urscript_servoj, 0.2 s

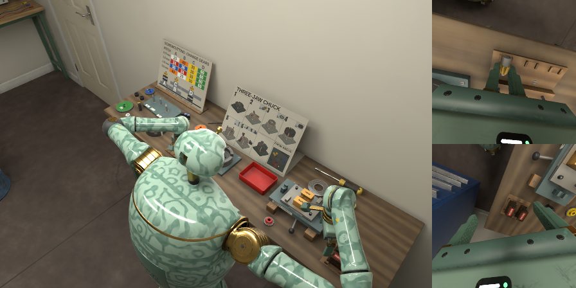R joints 139 89 -102 133 -124 139 -133, 322 -376 215, 0 0 -100, 80 59 0, 110. L joints 22 86 -25 126 108 -96 -112, 358 396 22, 0 -1 -100, -1 100 -2, 18. Torso joints 270. Base. Camera -302 -519 1212, 49 51 -71, 70 -72 -3
servoj([2.4246, 1.5545, -1.7876, 2.3158, -2.1714, 2.4234, -2.3211]) # right
rq_move(0) # right
servoj([0.3763, 1.5069, -0.4388, 2.2049, 1.8922, -1.6794, -1.9559]) # left
rq_move(214) # left
set_torso([0.270])
set_base([0.000, 0.000, 0.0000])

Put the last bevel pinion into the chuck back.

servoj([2.4249, 1.5561, -1.7875, 2.3160, -2.1725, 2.4243, -2.3230]) # right
servoj([0.4007, 1.5281, -0.4229, 2.2180, 1.9433, -1.7072, -1.9420]) # left
rq_move(232) # left
set_base([0.000, 0.000, -0.0001])
